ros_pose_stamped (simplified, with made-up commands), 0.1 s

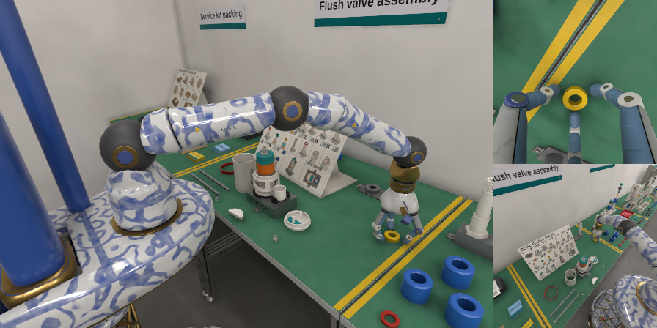R 608 -308 16, -1 1 -100, -14 99 1, 53, tips 0 -35 147, 30 18 147, -30 17 147. Base. Camera -74 -606 593, 51 73 -45, 79 -60 -8
pose: {position: {x: 0.6080, y: -0.3081, z: 0.0163}, orientation: {x: 0.071, y: -0.997, z: -0.004, w: 0.003}}
gripper: {position: 0.0535}
thumb: {thumb_x: 0.0000, thumb_y: -0.0348, thumb_z: 0.1465}
index: {index_x: 0.0300, index_y: 0.0176, index_z: 0.1468}
middle: {middle_x: -0.0300, middle_y: 0.0171, middle_z: 0.1469}
base: {forward: 0.0000, left: 0.0000, turn_left: 0.000}

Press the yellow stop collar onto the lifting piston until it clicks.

pose: {position: {x: 0.6073, y: -0.3079, z: 0.0111}, orientation: {x: 0.071, y: -0.997, z: -0.004, w: 0.002}}
gripper: {position: 0.0538}
thumb: {thumb_x: 0.0000, thumb_y: -0.0351, thumb_z: 0.1470}
index: {index_x: 0.0303, index_y: 0.0179, index_z: 0.1469}
middle: {middle_x: -0.0304, middle_y: 0.0172, middle_z: 0.1469}
base: {forward: 0.0001, left: 0.0000, turn_left: 0.000}
